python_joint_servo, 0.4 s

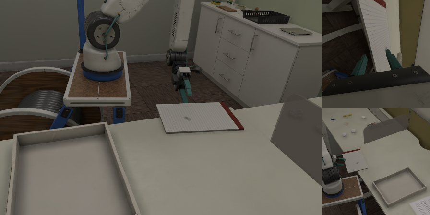R joints -11 41 141 -86 64 92, 588 -167 28, 9 -89 -44, 5 -44 90, 54. Camera 278 -1155 574, 17 84 -51, 99 -15 8
arm.servo_j([-0.185, 0.714, 2.466, -1.507, 1.112, 1.611])
arm.gripper.move(0.054)

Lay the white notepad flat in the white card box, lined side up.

arm.servo_j([-0.085, 0.766, 2.452, -1.625, 1.121, 1.654])
